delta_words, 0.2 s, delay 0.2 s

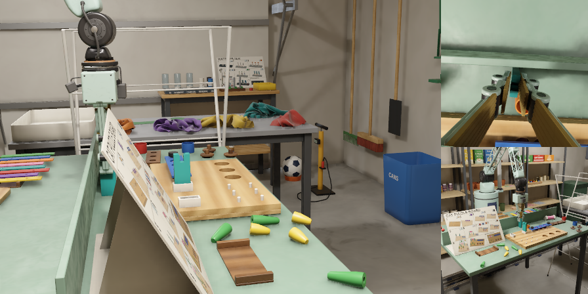R -302 310 1315, 0 100 1, -11 -1 99, 17. Base. Camera 396, 0 20 98, 100 2 0

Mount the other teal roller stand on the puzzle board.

R right 1 up 4 close 16
